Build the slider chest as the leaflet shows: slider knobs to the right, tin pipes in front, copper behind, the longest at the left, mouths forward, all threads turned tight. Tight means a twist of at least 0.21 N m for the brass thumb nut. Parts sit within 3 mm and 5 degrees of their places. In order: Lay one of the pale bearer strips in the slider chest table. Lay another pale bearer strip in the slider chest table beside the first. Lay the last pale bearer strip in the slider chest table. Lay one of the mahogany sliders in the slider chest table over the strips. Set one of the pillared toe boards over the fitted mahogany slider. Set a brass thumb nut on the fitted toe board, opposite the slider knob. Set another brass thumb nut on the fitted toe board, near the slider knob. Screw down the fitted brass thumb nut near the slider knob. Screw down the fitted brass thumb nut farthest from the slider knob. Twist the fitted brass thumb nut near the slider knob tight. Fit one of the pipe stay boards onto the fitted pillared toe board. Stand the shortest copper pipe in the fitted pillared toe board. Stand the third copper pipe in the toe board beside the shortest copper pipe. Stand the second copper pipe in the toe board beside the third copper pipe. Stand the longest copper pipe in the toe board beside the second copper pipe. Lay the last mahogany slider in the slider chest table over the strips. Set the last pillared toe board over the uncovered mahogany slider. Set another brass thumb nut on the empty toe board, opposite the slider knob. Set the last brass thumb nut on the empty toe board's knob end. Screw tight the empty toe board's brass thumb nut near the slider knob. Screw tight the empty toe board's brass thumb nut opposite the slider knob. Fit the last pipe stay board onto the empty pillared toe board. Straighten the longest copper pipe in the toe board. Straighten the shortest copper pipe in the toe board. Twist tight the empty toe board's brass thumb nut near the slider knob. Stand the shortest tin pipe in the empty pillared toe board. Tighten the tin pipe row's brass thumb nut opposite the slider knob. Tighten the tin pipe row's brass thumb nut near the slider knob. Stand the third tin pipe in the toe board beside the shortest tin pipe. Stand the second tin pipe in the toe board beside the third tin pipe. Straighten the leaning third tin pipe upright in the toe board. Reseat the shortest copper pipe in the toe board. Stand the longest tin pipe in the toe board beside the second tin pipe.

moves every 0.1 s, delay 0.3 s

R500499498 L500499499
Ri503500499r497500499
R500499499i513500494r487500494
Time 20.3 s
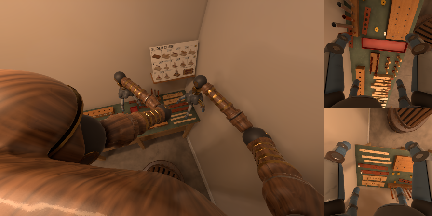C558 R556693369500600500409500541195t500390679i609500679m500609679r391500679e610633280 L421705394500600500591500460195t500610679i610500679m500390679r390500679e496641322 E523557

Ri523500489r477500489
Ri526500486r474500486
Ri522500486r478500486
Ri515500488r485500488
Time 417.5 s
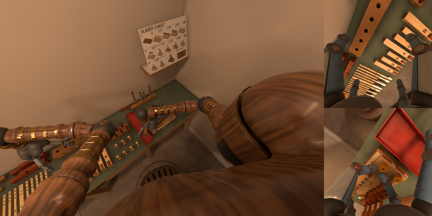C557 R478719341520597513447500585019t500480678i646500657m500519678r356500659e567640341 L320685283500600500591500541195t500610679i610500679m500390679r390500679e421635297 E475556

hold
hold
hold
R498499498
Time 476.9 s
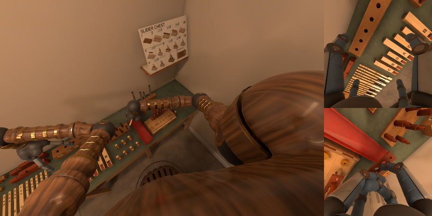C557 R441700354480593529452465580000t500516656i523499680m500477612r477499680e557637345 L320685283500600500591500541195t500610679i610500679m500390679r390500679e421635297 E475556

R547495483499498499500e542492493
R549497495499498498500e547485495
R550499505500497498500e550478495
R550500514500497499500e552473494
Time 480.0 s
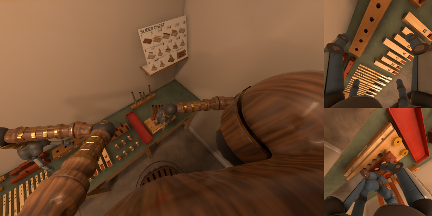C557 R494708353479594528443465574000t500516656i523500680m500477612r477500680e611620331 L320685283500600500591500541195t500610679i610500679m500390679r390500679e420635297 E475556

Ri508500500r492500500
Rt500503497i508500500r492500500
Rt500503498i504500499r496500499
Rt500503498i502500499r498500499
Rt500503499
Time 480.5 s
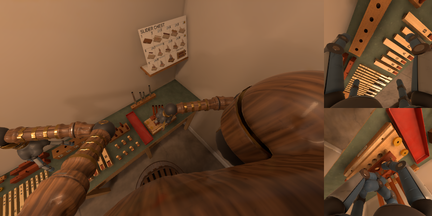C557 R494708353479594528443465574000t500517653i528500680m500476612r472500680e611620331 L320685283500600500591500541195t500610679i610500679m500390679r390500679e420635297 E475556

Rt500503499
Rt500503499
hold
Rt500504495
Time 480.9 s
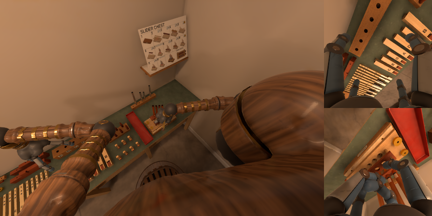C557 R494707353479594528443465574000t500516656i532500679m500476612r468500679e611620331 L320685283500600500591500541195t500610679i610500679m500390679r390500679e420635297 E475556

Rt500505494
hold
R500498499
R501488498t500503497
R501477497
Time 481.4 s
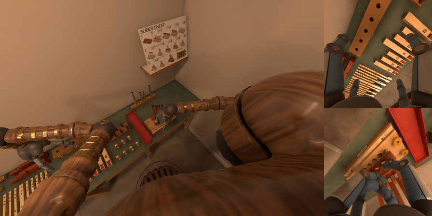C557 R494707353479594528443465574000t500517655i532500679m500476612r468500679e611620331 L320685283500600500591500541195t500610679i610500679m500390679r390500679e420635297 E475556

R502466495t500503498
R503458495t500503499e505481509
R502453496t500503499e504478512
R501451498e501478513
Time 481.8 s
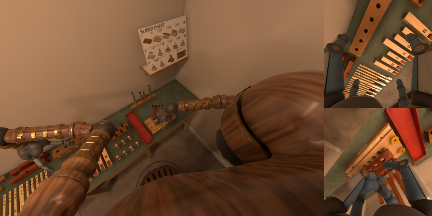C557 R495701353479594528443465574000t500516655i532500679m500476612r468500679e612619332 L320685283500600500591500541195t500610679i610500679m500390679r390500679e420635297 E475556

R500450498t500505494e501479513
R499453499t500505493e498480513
R499471499e497486510
R499490499
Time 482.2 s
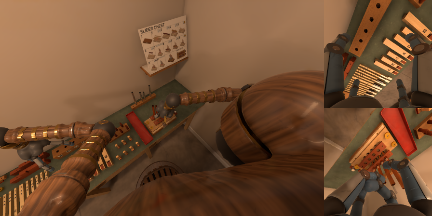C557 R496680352479594528443465574000t500515658i532500679m500477612r468500679e614610336 L319685284500600500591500541195t500610679i610500679m500390679r390500679e420635297 E475556

hold
hold
Rt500483515i540500508m500510535r460500508
Rt500459525i604500487m500550566r396500487
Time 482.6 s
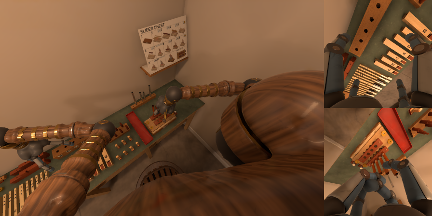C557 R496670352479594528443465574000t500517654i532500679m500476612r468500679e614604339 L320685283500600500591500541195t500610679i610500679m500390679r390500679e420635297 E475556

Rt500455521m500556563
Rt500468509i566500477m500555547r434500477
Rt500475502i524500484m500533512r476500484
Rt500480501m500525504r490500493
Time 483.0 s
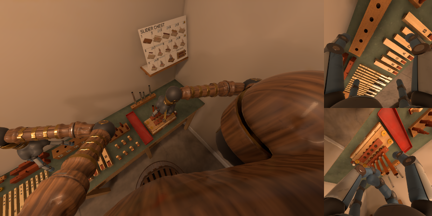C557 R496670352479594528443465574000t500488675i597500685m500490651r403500685e614604339 L319685283500600500591500541195t500610679i610500679m500390679r390500679e420635297 E475556

Rt500482500i511500491m500525502r489500491
Rt500484499m500522501
Rt500483499m500522500
Rt500479500m500521500
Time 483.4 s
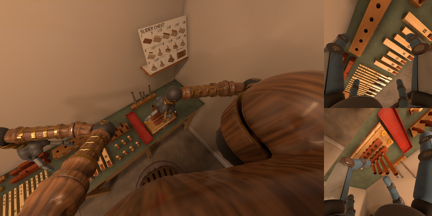C557 R496670352479594528443465574066t500455679i639500663m500541678r361500663e614604339 L320685283500600500591500541195t500610679i610500679m500390679r390500679e420635297 E475556

R499498499500499500500t500500501m500496500
R495492503498494497500t500511501m500488500
R489484508496489493500t500512500m500488500
R483483510495487491500t500510500m500490500
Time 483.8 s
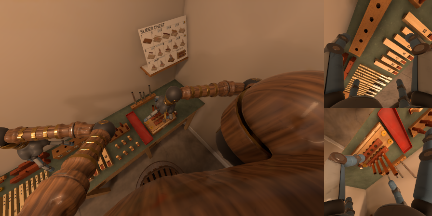C557 R496670352479594528443465574114t500433679i646500658m500567679r355500658e614604339 L320685283500600500591500541195t500610679i610500679m500390679r390500679e420635297 E475556

R480487510494487491500t500511500m500488500
R480491510494486491500t500513500m500487500
R481493510494486492500t500513500m500487500
R481495509494486493500t500513500m500487500
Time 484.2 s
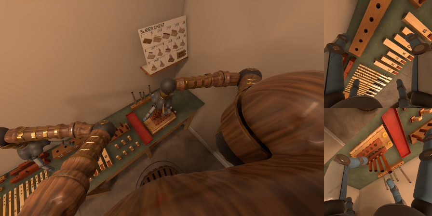C557 R491665355485597519429476566085t500448679i646500658m500552679r354500658e607595348 L319685284500600500591500541195t500610679i610500679m500390679r390500679e420635297 E475556

R482498509494486493500t500513500m500487500
R484503507494487494500t500513499m500486499
R488508505495489495500t500505498m500495498
R494507503497494497500t500513494i497500502m500482491r504500503
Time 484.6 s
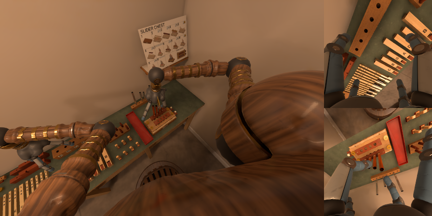C557 R483662360494600507414491550053t500464679i646500658m500537680r354500658e593587359 L320685283500600500591500541195t500610679i610500679m500390679r390500679e420635296 E475556

Rt500504500i500500499m500496500r500500499
Rt500501502i501500499m500499502r499500499
R501499498t500498503m500503504
Rt500507497i499500502m500490495r501500501
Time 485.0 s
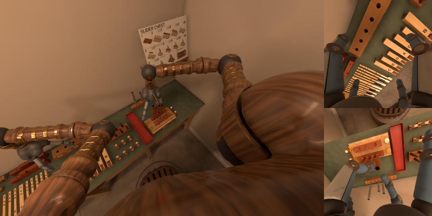C557 R479665362500600499408500539024t500478676i644500659m500522675r356500659e583586363 L320685283500600500591500541195t500610679i610500679m500390679r390500679e421635296 E475556

Rt500501500i500500501m500499500r499500500
R500503499t500505498i497500502m500493497r502500502e498499501
R500508499t500496502i500500499m500505503r499500499
R500512499
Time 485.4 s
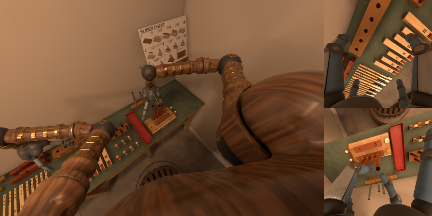C557 R479665362500600500408500539019t500480677i646500658m500519676r355500658e583586363 L320685283500600500591500541195t500610679i610500679m500390679r390500679e420635296 E475556

R501514498
R501511498
Ri501500500
R500500498i500500501
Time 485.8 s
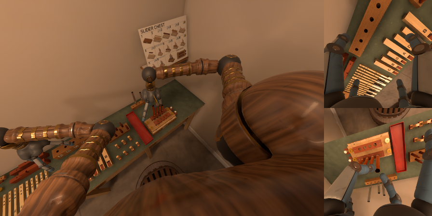C557 R479669362500600500408500539024t500478678i645500658m500521678r355500658e583587363 L320685283500600500591500541195t500610679i610500679m500390679r390500679e420635296 E475556

Ri500500501
hold
Rt500505500m500496500
hold
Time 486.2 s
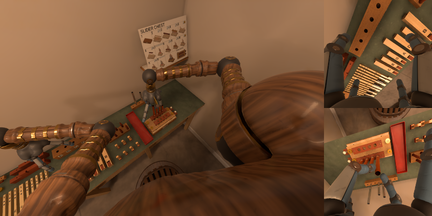C557 R479671362500600500408500539025t500477679i647500657m500522678r354500657e583589363 L320685283500600500591500541195t500610679i610500679m500390679r390500679e420635296 E475556

Rt500505500i501500499m500496500
Rt500505500m500496500
Rt500505500m500496500
Rt500505500m500495500
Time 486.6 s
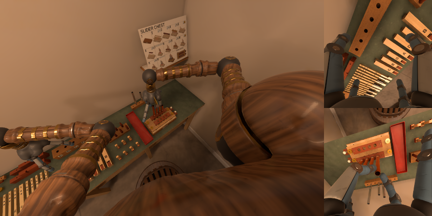C557 R479671361500600500408500539018t500481679i645500659m500519679r354500657e583589363 L320685283500600500591500541195t500610679i610500679m500390679r390500679e420635296 E475556

Rt500502498i501500499m500496497r501500501
Rt500504496i498500501m500491494r504500504
Rt500507495i494500505m500487492r508500506
Ri491500507m500489494r508500506
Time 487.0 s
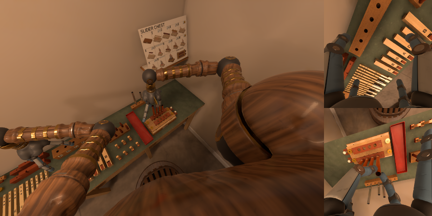C557 R479671362500600500408500539013t500485680i644500659m500518680r354500657e583589363 L320685283500600500591500541195t500610679i610500679m500390679r390500679e420635296 E475556

Ri493500505r508500506
Ri495500504r508500506
Ri498500501r508500505
Rr508500505
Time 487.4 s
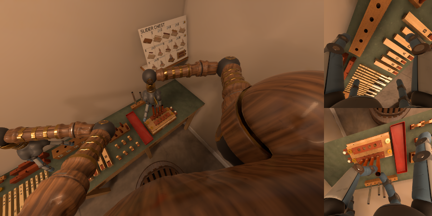C557 R479671361500600500408500539012t500485678i634500668m500516678r362500664e583589363 L320685283500600500591500541195t500610679i610500679m500390679r390500679e420635296 E475556

Rr508500505
R500499499500502500500i496500502r508500505
R500499499500506500500i494500504r508500505
R500499499500507500500i493500504r509500504
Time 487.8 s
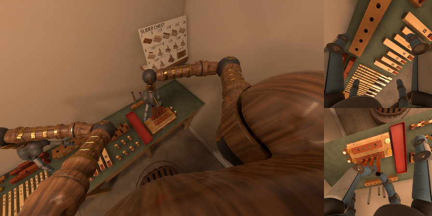C557 R479671361500600500408500539012t500485678i629500671m500516678r371500670e583589363 L320685283500600500591500541195t500610679i610500679m500390679r390500679e420635296 E475556

hold
Ri498500501r505500502
Ri498500501
hold
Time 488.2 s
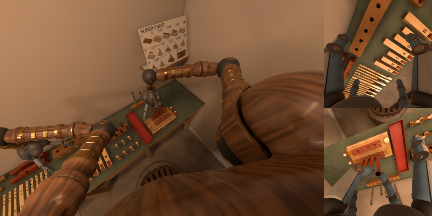C557 R479671361500600500411500545012t500485678i625500673m500516678r379500675e583590363 L320685283500600500591500541195t500610679i610500679m500390679r390500679e420635296 E475556

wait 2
R500499498500497500500
R500498498500494500500
R500499498500494500500
hold
R501500499501499500500
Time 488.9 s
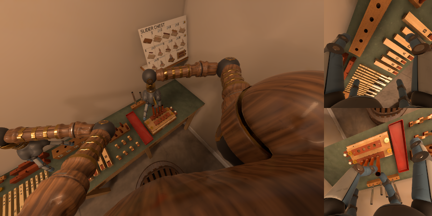C557 R479671361500600500410500544012t500485678i621500675m500516678r384500677e583590363 L320685283500600500591500541195t500610679i610500679m500390679r390500679e420635296 E475556

R501500499
R500500498500500500500
hold
hold
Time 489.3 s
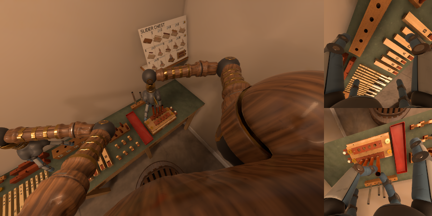C557 R479671361500600500408500539012t500485678i621500675m500516678r384500677e583589363 L320685283500600500591500541195t500610679i610500679m500390679r390500679e420635296 E475556

hold
Rt500503498m500495497
Rt500501500m500499500
Rt500499500m500501500
Rt500498500m500502500
Rt500498499m500502499
Rt500497500m500503500
Rt500497500m500503500
